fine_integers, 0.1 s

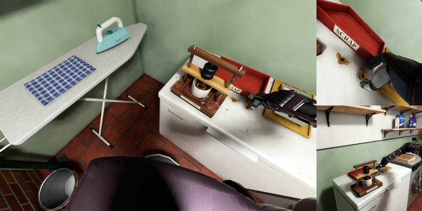R 528 -365 34, 1 0 -100, 93 -37 1, 40, tips 13 13 104, 20 66 105, 5 66 105, -8 34 56, -18 33 50. Base. Head 15 60. Camera 115 14 553, 47 13 -87, 27 -96 0
52838,-36509,3418,25925,17665,103,4042,1277,1311,10446,2000,6622,10528,540,6605,10509,-838,3411,5581,-1777,3315,4971,0,0,0,2694,10557

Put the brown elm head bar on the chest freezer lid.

52910,-36027,7814,25961,17616,103,4541,1285,1027,10448,2001,6857,10525,528,6829,10506,-841,3416,5613,-1745,3278,4967,-9,-1,-2,2694,10557
